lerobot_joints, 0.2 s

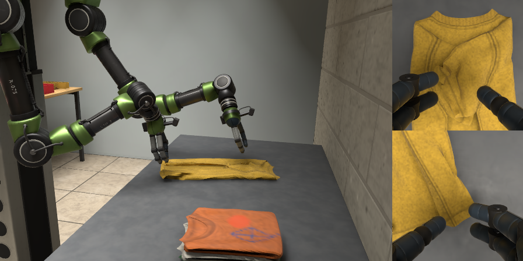R joints -33 2 117 25 -88 121, 444 39 880, 25 -4 -97, 4 -100 5, 23, tips 0 -21 145, 12 20 146, -12 20 146. L joints 3 27 83 40 -90 89, 700 185 894, 35 2 -94, 3 -100 0, 39, tips 0 29 145, 12 -28 147, -12 -27 147. Torso joints 600. Base. Camera 771 -998 1268, -20 95 -26, 98 21 1
{"right_j1.pos": -32.8, "right_j2.pos": 1.7, "right_j3.pos": 117.3, "right_j4.pos": 25.1, "right_j5.pos": -87.9, "right_j6.pos": 120.7, "right_grip.pos": 19, "right_thumb_x.pos": 0.0, "right_thumb_y.pos": -20.8, "right_thumb_z.pos": 145.0, "right_index_x.pos": 11.5, "right_index_y.pos": 19.7, "right_index_z.pos": 146.1, "right_middle_x.pos": -11.5, "right_middle_y.pos": 19.8, "right_middle_z.pos": 146.1, "left_j1.pos": 3.3, "left_j2.pos": 27.0, "left_j3.pos": 82.8, "left_j4.pos": 40.2, "left_j5.pos": -90.4, "left_j6.pos": 88.6, "left_grip.pos": 31, "left_thumb_x.pos": 0.0, "left_thumb_y.pos": 28.9, "left_thumb_z.pos": 145.4, "left_index_x.pos": 11.5, "left_index_y.pos": -27.9, "left_index_z.pos": 146.6, "left_middle_x.pos": -11.5, "left_middle_y.pos": -27.5, "left_middle_z.pos": 146.5, "t1.pos": 599.8, "forward.pos": 0.0, "left.pos": 0.0, "turn_left.pos": 0.0}

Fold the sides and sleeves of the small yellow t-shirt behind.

{"right_j1.pos": -35.9, "right_j2.pos": 3.9, "right_j3.pos": 113.1, "right_j4.pos": 23.4, "right_j5.pos": -89.8, "right_j6.pos": 120.7, "right_grip.pos": 17, "right_thumb_x.pos": 0.0, "right_thumb_y.pos": -19.6, "right_thumb_z.pos": 145.3, "right_index_x.pos": 11.5, "right_index_y.pos": 18.6, "right_index_z.pos": 146.4, "right_middle_x.pos": -11.5, "right_middle_y.pos": 18.6, "right_middle_z.pos": 146.4, "left_j1.pos": 3.3, "left_j2.pos": 27.0, "left_j3.pos": 82.8, "left_j4.pos": 40.2, "left_j5.pos": -90.4, "left_j6.pos": 88.6, "left_grip.pos": 31, "left_thumb_x.pos": 0.0, "left_thumb_y.pos": 29.0, "left_thumb_z.pos": 145.4, "left_index_x.pos": 11.5, "left_index_y.pos": -28.0, "left_index_z.pos": 146.6, "left_middle_x.pos": -11.5, "left_middle_y.pos": -27.9, "left_middle_z.pos": 146.5, "t1.pos": 599.8, "forward.pos": 0.0, "left.pos": 0.0, "turn_left.pos": 0.0}
